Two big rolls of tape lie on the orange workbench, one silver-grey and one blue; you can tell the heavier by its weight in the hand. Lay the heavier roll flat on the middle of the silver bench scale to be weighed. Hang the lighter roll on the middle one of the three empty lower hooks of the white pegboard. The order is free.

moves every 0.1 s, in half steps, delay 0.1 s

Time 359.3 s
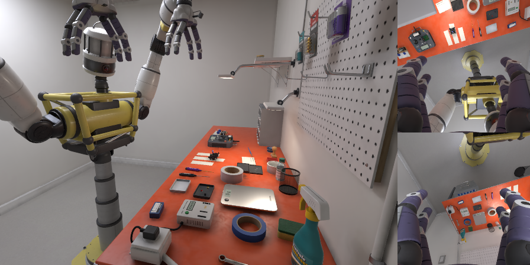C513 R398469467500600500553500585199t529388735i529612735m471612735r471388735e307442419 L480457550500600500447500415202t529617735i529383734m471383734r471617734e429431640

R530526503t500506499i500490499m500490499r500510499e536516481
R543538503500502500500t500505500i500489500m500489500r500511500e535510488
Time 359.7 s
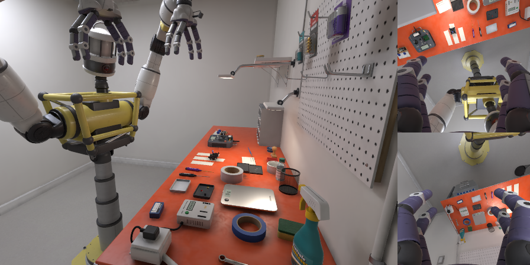C513 R404474468500600500553500585171t529400734i529596734m471596734r471404734e313445416 L480457550500600500447500415202t529617735i529383734m471383734r471617734e429431640

R576566512501520499500t500508500i500488500m500488500r500512500e538504502
R581570509503530497500t500508500i500488500m500488500r500512500e549516490
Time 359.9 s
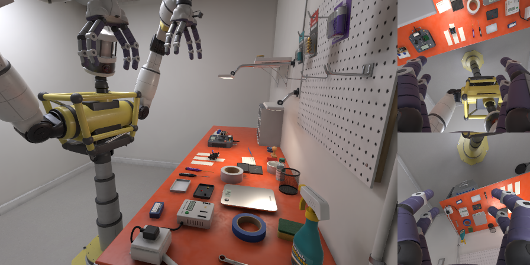C513 R410480469499600500556500583158t529405734i529589734m471589734r471411734e317445416 L479457550500600500447500415202t529617735i529383734m471383734r471617734e429431639

R584572511504538496500t500508500i500488500m500488500r500512500e554522484
R585576510507544495500t500509500i500495500m500495500r500505500e546518491
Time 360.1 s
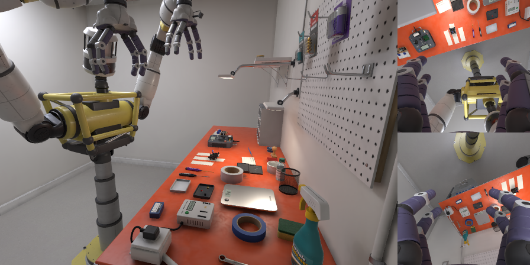C513 R418487470499600500564500577146t529410734i529581734m471581734r471419734e323446416 L480457550500600500447500415202t529617735i529383734m471383734r471617734e429431639

R584574511508548494500t500510500i500496500m500496500r500505500e534508501
R583574510507548493500t500510500e542518492
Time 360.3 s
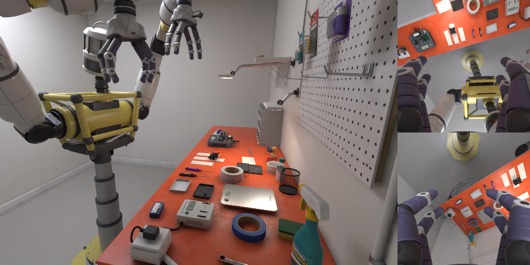C513 R427495471500600502575499566134t529416734i529575734m471575734r471425734e329448416 L480457550500600500447500415202t529617735i529383734m471383734r471617734e429431640

R585574510505548491500t500500501i500495500m500495500r500504500e549524488
R587576508505548491500t500505501i500485500m500485500r500514500e548520495
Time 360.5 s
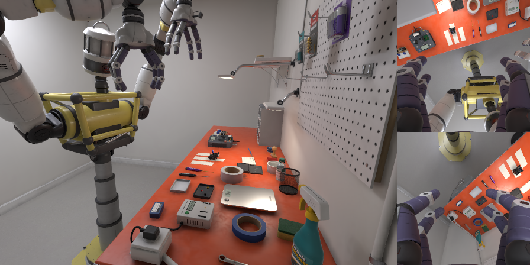C513 R435502473502600504586497551126t529423734i529574734m471574734r471426734e333449416 L479457550500600500447500415202t529617735i529383734m471383734r471617734e429431639

R587574511505546494500t500499500i500499500m500499500r500501500e540508509
R583572513507544493500t500509499i500493500m500493500r500507500e548518500
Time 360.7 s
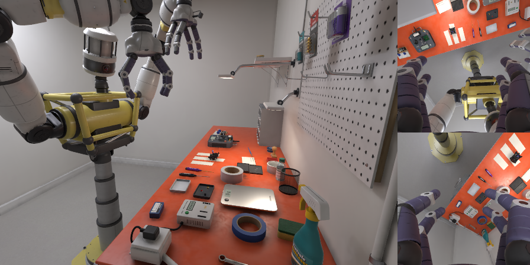C513 R445510474504600505593495536121t529422735i529569734m471569734r471431734e339451416 L480457550500600500448500415202t529617735i529383734m471383734r471617734e429431640

R587572511505546491500t500502499i500507500m500507500r500493500e554528494
R587574508505548491500e548524500
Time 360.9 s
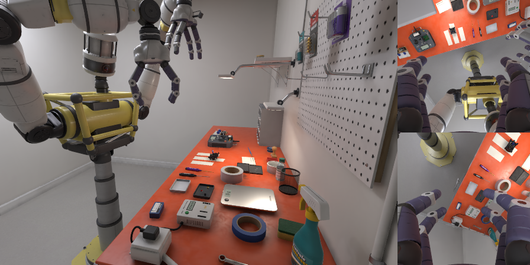C513 R453517475505600506598494520116t529426735i529567735m471567735r471433734e345452418 L479457550500600500447500415202t529617735i529383734m471383734r471617734e429431639

R587572511505546491500t500499500e542512516
R587572514505548491500i500503500m500503500e541506523
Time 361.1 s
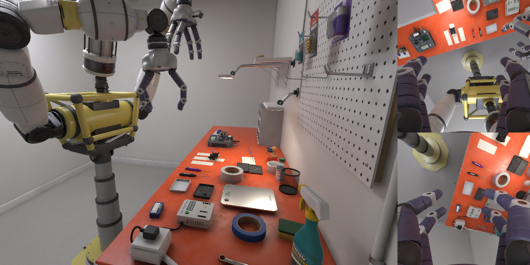C513 R462525476507600506600492503117t529428734i529570735m471570735r471430735e351455418 L480458550500600500448500415202t529617735i529383734m471383734r471617734e429431640

R586572513507548490500e541504526
R585572510507550490500e541510521
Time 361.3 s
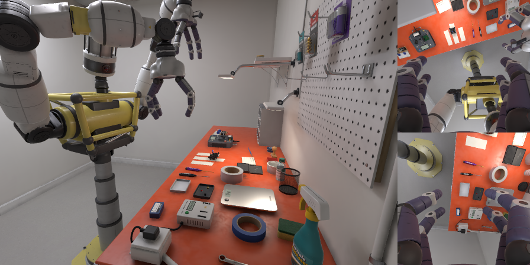C513 R471532478510599506599491486119t529427734i529572735m471572735r471428734e357456421 L479457550500600500447500415202t529617735i529383734m471383734r471617734e429431639

R585572510505552488500e551528509
R584572511505552488500e552530512
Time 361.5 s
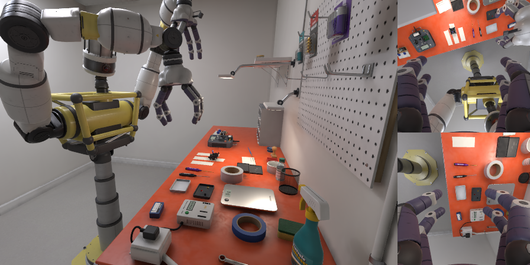C513 R480540479513599506594490468120t529427734i529573735m471573735r471428734e362457425 L480457550500600500448500415202t529617735i529383734m471383734r471617734e429431640

R587574511507554490500e549520526
R587572511508554488500e554526524
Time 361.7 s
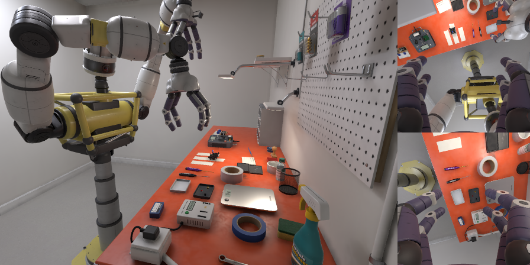C513 R489548480516599505586489451120t529427734i529573735m471573735r471428734e369460426 L479457550500600500447500415202t529617735i529383734m471383734r471617734e429431640

R586570513508556488500e555532520
R584574511508558488500
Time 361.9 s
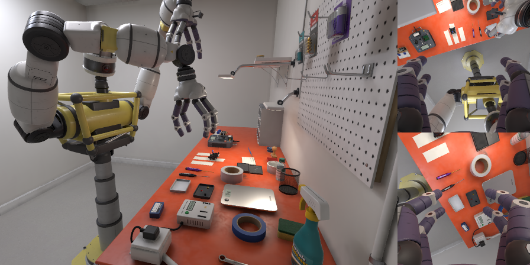C513 R498555481518598504575489434120t529427734i529573735m471573735r471428734e375463430 L480457550500600500447500415202t529617735i529383734m471383734r471617734e429431639

R584574511509560490500e557536530
R586574513511562491500e559546527
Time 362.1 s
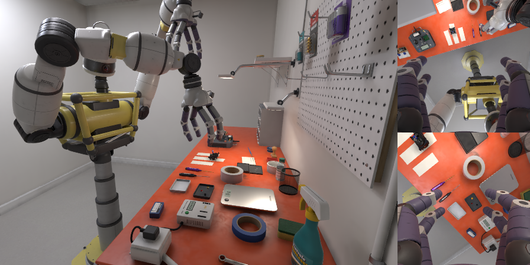C513 R507563482521598502559489420120t529427734i529573735m471573735r471428734e382467433 L480457550500600500447500415202t529617735i529383734m471383734r471617734e429431640

R585574510511558491500
R585572510511552491500
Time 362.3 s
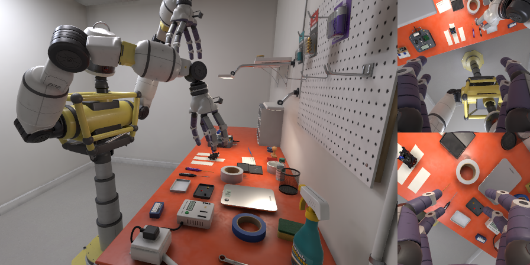C513 R515570484523597501540492409120t529427734i529573735m471573735r471428734e389472436 L480457550500600500447500415202t529617735i529383734m471383734r471617734e429431639

R577568510510542492500e555558520
R570562509507532493500e549560514
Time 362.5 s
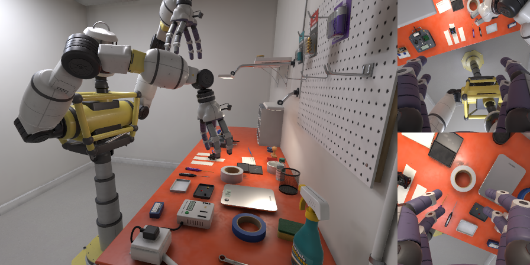C513 R524578485524597500521495402120t529427734i529573735m471573735r471428734e396477441 L480457550500600500447500415202t529617735i529383734m471383734r471617734e429431639

R563558505505522494500e542552519
R554550506504516493500
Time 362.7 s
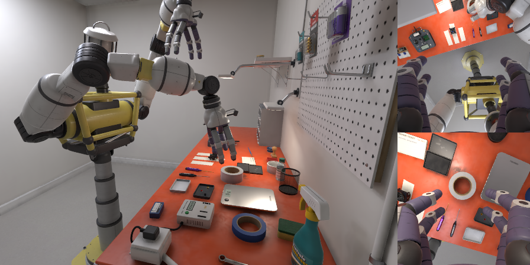C513 R531585486525597500508498400120t529427734i529573735m471573735r471428734e402485443 L480457550500600500448500415202t529617735i529383734m471383734r471617734e429431640

R543542506
R529532504500504494500
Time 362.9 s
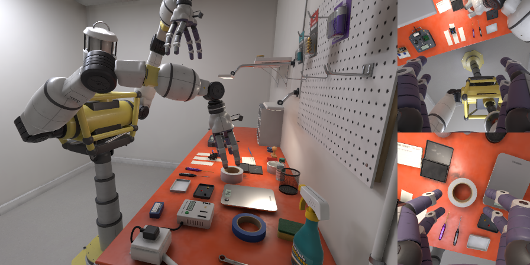C513 R537590486525597501502500400120t529427734i529573735m471573735r471428734e406490446 L480457550500600500447500415202t529617735i529383734m471383734r471617734e429431640

R518522500
R510510498
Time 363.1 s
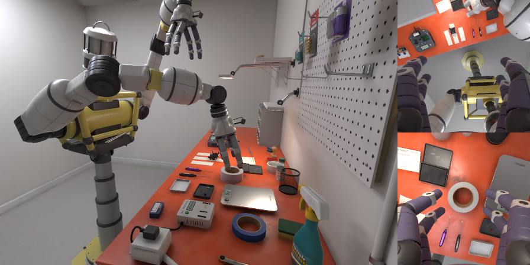C513 R540594487526597500501500400120t529427734i529573735m471573735r471428734e409493447 L479457550500600500447500415202t529617735i529383734m471383734r471617734e429431640

hold
hold
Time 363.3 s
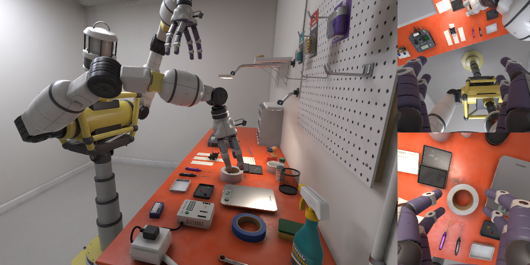C513 R541595487527596500500500400120t529427734i529573735m471573735r471428734e409494448 L480457550500600500447500415202t529617735i529383734m471383734r471617734e429431640

hold
R500506500
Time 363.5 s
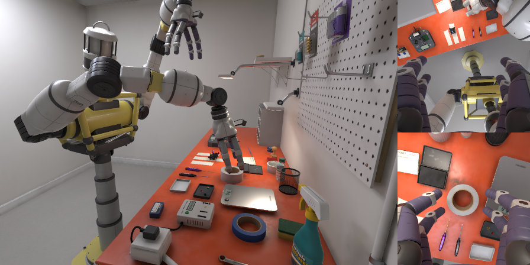C513 R541595487527596500500500400120t529427734i529573735m471573735r471428734e409494447 L480457550500600500447500415202t529617735i529383734m471383734r471617734e429431640

R499516501
R499530501
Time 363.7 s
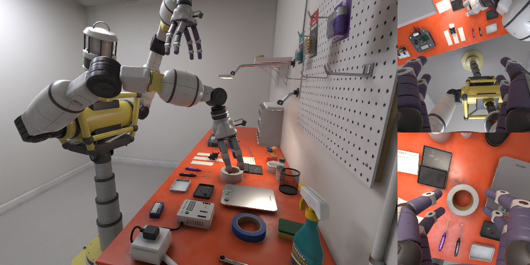C513 R541595487528596500500500400120t529427734i529573735m471573735r471428734e409494447 L480457550500600500448500415202t529617735i529383734m471383734r471617734e429431640

R499542501e506512500
R500548500e507514501
